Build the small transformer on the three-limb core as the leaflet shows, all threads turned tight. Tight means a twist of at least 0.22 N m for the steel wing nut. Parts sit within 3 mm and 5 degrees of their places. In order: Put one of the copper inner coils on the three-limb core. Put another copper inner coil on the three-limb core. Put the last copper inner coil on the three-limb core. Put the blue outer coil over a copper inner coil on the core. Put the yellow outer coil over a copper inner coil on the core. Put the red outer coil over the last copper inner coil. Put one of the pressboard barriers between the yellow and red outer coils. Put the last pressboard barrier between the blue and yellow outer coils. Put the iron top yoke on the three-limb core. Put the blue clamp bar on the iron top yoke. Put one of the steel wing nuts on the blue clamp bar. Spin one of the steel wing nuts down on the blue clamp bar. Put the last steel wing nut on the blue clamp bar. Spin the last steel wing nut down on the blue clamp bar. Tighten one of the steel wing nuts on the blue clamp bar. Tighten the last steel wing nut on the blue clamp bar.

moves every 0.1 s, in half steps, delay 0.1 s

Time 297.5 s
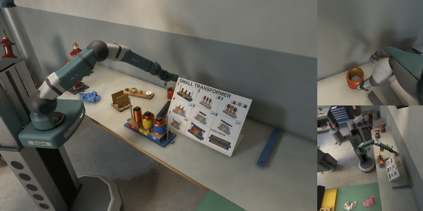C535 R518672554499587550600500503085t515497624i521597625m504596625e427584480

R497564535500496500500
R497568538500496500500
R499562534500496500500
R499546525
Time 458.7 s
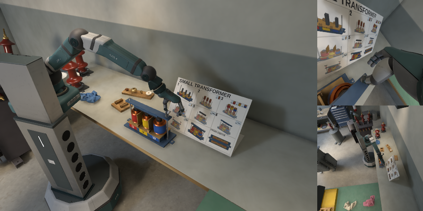C535 R514658456499600500595501469046t515515625i521576625m505576625e408573487

R505502468500506500500
R493500466500506500500t495506499
R480500470499504499500t491506499
R470500476499504499500t490503499
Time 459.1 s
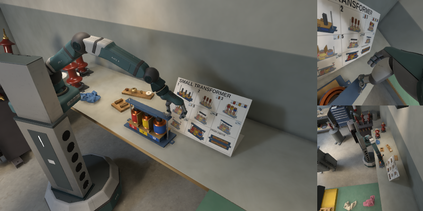C535 R515658450500600500594500465041t522520624i521576625m505576625e408574485

R466500493t489500500
R467502509t490497500
R474502522499498501500t493494500
R482502531499496501500t497493501
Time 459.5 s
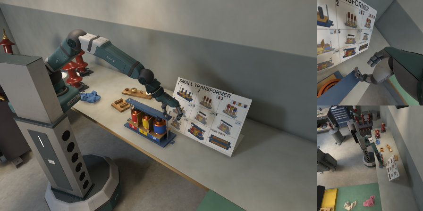C535 R509658448500600500593500463037t512524623i521576625m505576625e405570485

R496500534500494500500t500493501
R506502533500494500500t503494501
R519500526t505496501
R528500518500496500500t506497501
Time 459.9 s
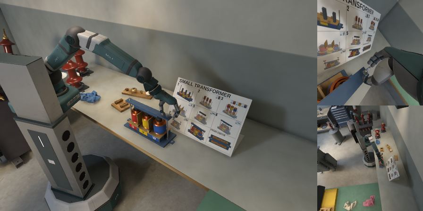C535 R508658455500600500594500467043t508518624i521576625m505576625e404568487

R531500507t507499501
R531500495t508502500
R526500481500502500500t507504500
R518500472500504500500t505507499
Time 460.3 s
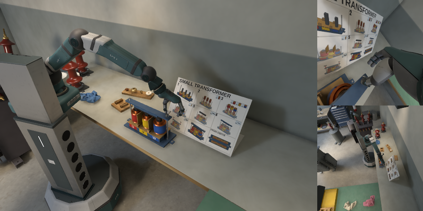C535 R513658457500600500595500469049t513512625i521576625m505576625e408572487

R505500468500506500500t502508499
R494500464499506499500t498509499
R481500468499506499500t495508500
R473500474t493506500
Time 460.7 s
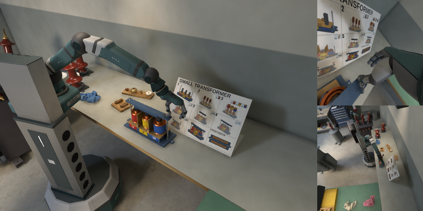C535 R515659452500600500594500466045t526516624i521576625m505576625e409575485

R467500485500502500500t489502501
R466502502t489496501
R476504506t487492501
R489504505t487488501
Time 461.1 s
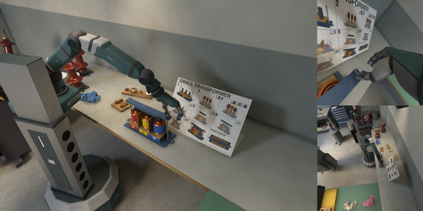C535 R510658448501600500593500463031t521530623i521576625m505576625e406571485

Rt491488500
Rt495491500
Rt499494500
Rt503497500
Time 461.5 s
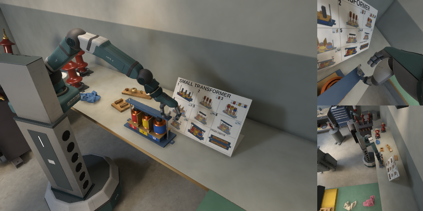C535 R508659449500600500593500464044t508517624i521576625m505576625e405570485

R496500507t506502500
R491500520500498500500t507503500
R492500529500496500500t507503501
R502500534500494500500t507503501
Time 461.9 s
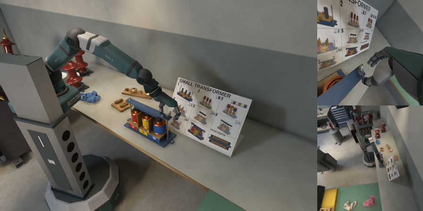C535 R508659451500600500593500464045t510516624i521576625m505576625e404569486

R513500529500494500500t506503501
R523500522500496500500
R528502512t505502500
R532502502500498500500
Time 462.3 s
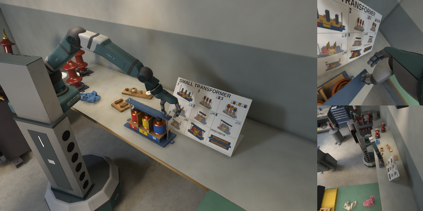C535 R510659457500600500595500468044t515517625i521576625m505576625e406570488

R530500488500500500500
R522500477500502500500
R511500468500504500500t500504499
R500500467500506500500t498505499
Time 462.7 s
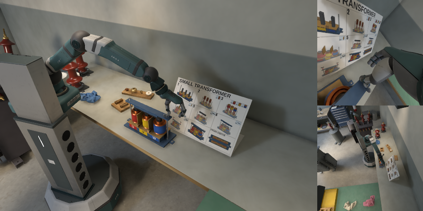C535 R515659455500600500595500468045t519517625i521576625m505576625e409574487

R488500470t495505499
R477500472499504499500
R469500485t492501500
R465502497500502500500t490498500
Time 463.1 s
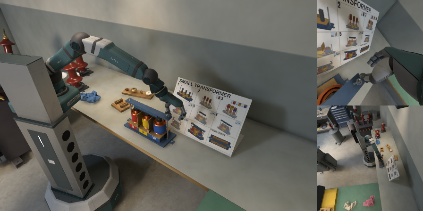C535 R514659449500600500594500465038t522523624i521576625m505576625e408574484

R467504512t490494501
R475504523500498500500t491492501
R488502534500494500500t496491501
R500500535t499492500
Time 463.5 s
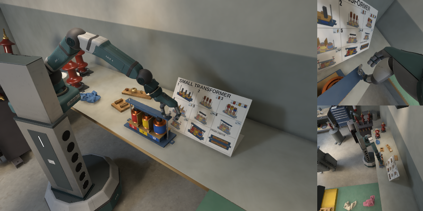C535 R508659451501600500594499465039t510522624i521576625m505576625e404569486

R510502531501494501500t502494500
R522500523500494500500t504496500
R528500512t505498501
R531500501t507500501
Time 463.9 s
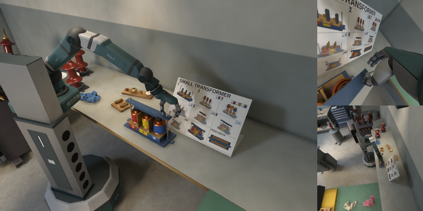C535 R510659457500600500595500468047t509514624i521576625m505576625e406570488

R529500490t507503501
R523502478500502500500t507506500
R514500468500504500500t505509500
R503500465500506500500t501511499
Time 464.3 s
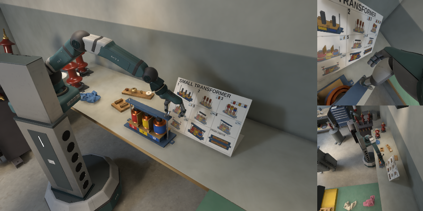C535 R515659454500600500595500468051t519510625i521576625m505576625e409575486

R488500467499506499500t496511499
R477500472499504499500t494509499
R470500479500504500500t488506500
R465500495t490499500
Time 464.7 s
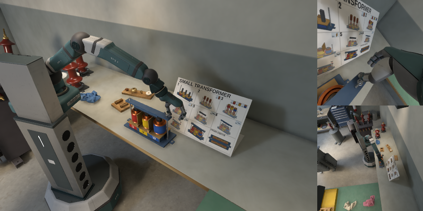C535 R513659449500600500593500464036t525525623i521576625m505576625e407573484

R469502510t488496501
R475504523499496501500t488491501
R486504529499494501500t490489501
R500502533500494500500t495489501
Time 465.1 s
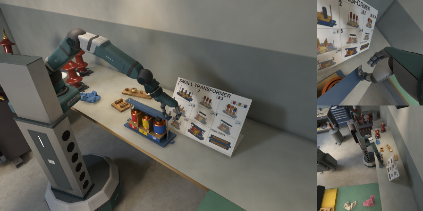C535 R508659450500600500593500464034t513527623i521576625m505576625e405570485

R505502526500496500500t500491501
R504502513t503493501
Rt505495500
Rt507497500
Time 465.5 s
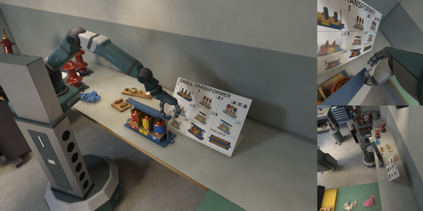C535 R508659455500600500594500467045t507516624i521576625m505576625e405569487

R499500501t507499500
Rt507501500
Rt507502500
Rt506503500
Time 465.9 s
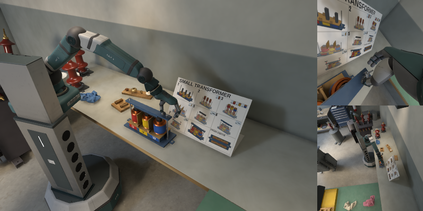C535 R508659455500600500594500467047t512514624i521576625m505576625e405569487

Rt505503501
Rt504504501
hold
Rt502504500
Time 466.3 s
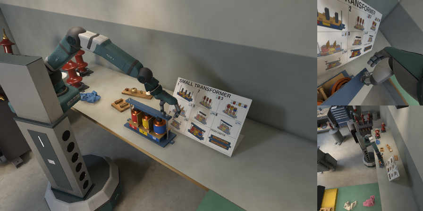C535 R508659455500600500594500467045t516516625i521576625m505576625e405569487

hold
hold
R493500493500502500500t501504499
R486496485500504500500t500504499
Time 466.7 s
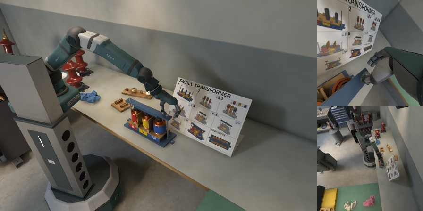C535 R508659455500600500594500467044t517517625i521576625m505576625e405569487

R486480485
R487460495t498499500
R481448532500496500500t498498500
R474446568500490500500t498499500i500501500
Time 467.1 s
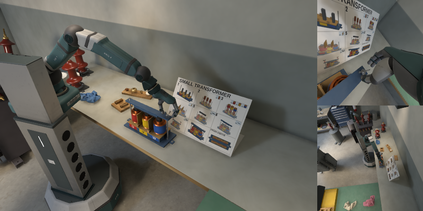C535 R506655453500600500594500466040t517521624i521576625m505576625e402566487

R470456597500486500500t499504500i500498500m500499500
R470474608500482500500t499500500
R472492614500482500500t500504500
R472502617501482501500t500498500
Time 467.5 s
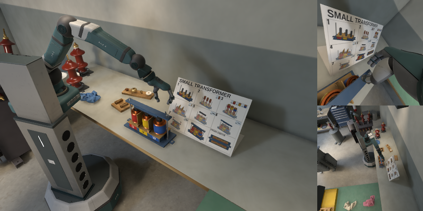C535 R500647471501600500597499474039t515522624i521575625m505575625e394557495

R474506618501480501500
R474508618501480501500
R479510618500478500500
R485514618500478500500
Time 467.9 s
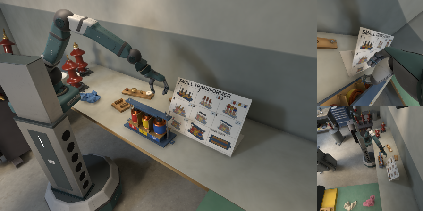C535 R494648497500600500599500490040t515520624i521574625m505575625e388552505

R500524617501478501500
R516532614501480501500
R538542605501482501500
R556550592500484500500
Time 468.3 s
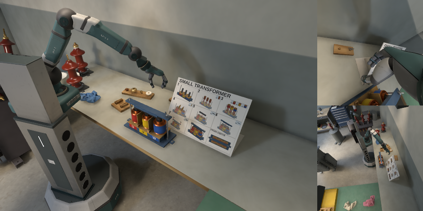C535 R495653520500600500600500505040t515520624i521574625m505575625e393555511

R573556575501488499500
R583560559501492499500
R590560547
R594562538501496499500
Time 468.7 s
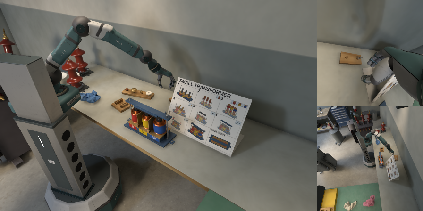C535 R508663533499600500599501513040t515520624i521574625m505575625e405565516

R594560533
R590558531500498497500
R574548526500498497500
R553534519
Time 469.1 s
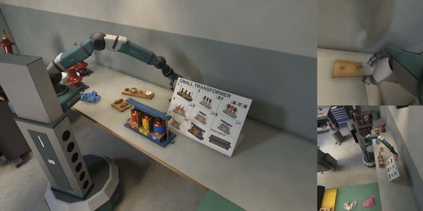C535 R529677541499600500599501515040t515520624i521574625m505575625e422592521

R528516507
hold
hold
hold
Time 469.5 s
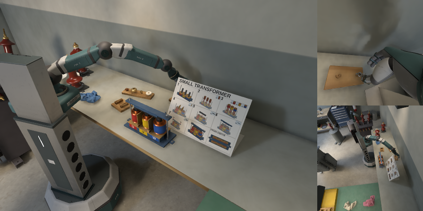C535 R534680543500600500599500516040t515520624i521574625m505575625e424597521

R501500499500500500500
hold
R500500500
hold
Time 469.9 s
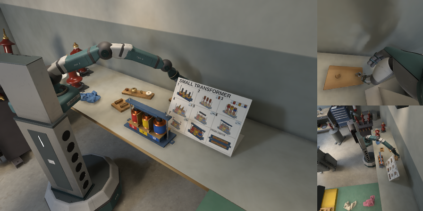C535 R534680543500600500599500516040t515520624i521574625m505575625e424597521

R500500500
R500514500
R500532500
R500554500
R499564499
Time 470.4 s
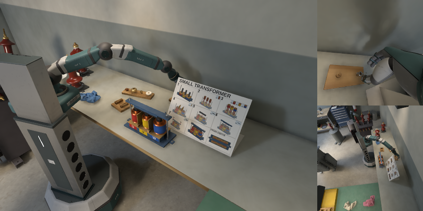C535 R534683543500600500599500516040t515520624i521574625m505575625e424599521

R499556499
R500538500
R500520500
hold
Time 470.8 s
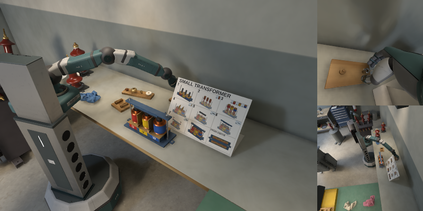C535 R534694542500600500599500516040t515520624i521574625m505575625e426605521

hold
hold
Rt500504500i500496500m500496500
hold
Rt500504500m500496500
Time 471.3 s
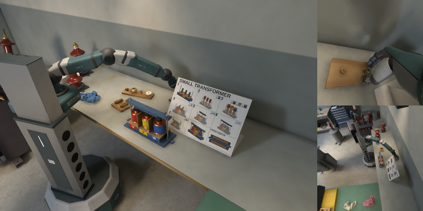C535 R534695542500600500599500516035t515522624i521571625m505572625e426606521

Rt500504500i500496500m500496500
Rm500496500
Rt500503500i501497500m500496500
Rt500503500i501497500m500496500
Rt500504500i500497500m499496500
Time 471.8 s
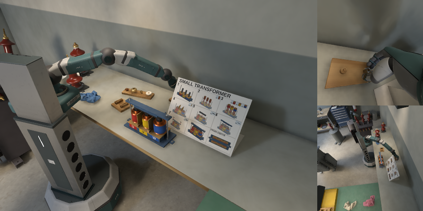C535 R534695542500600500599500516026t515526624i521567625m505567625e426606521

Rt500504500i500496500m499496500
Rt500504500m500496500
Rt500504500i500496500m500496500
Rt500504500i500496500m500496500
